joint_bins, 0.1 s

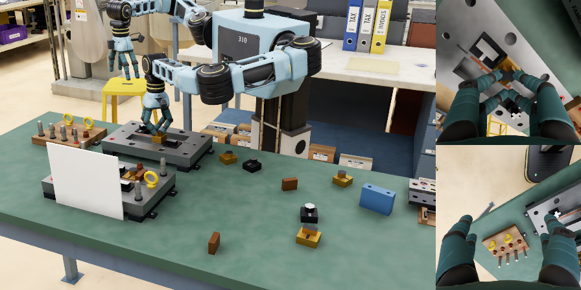R joints 64 112 -56 130 -77 91 111, 303 -421 217, 0 0 -100, 0 100 0, 112, tips 19 -66 131, 19 66 131, -19 66 131, -19 -66 131. L joints 80 -10 -93 85 -103 89 80, 342 -141 95, 5 2 -100, 96 -27 4, 11, tips 19 12 131, 19 -15 131, -19 -5 129, -19 6 129. Torso joints 741. Base. Camera 1051 1060 717, -56 -70 -44, -78 62 1

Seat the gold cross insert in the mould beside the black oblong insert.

128 128 128 128 128 128 128 255 128 128 128 128 128 128 128 128 128 128 128 128 128 128 128 128 128 128 128 0 128 128 128 128 128 128 128 128 128 128 128 128 128 128 128 128
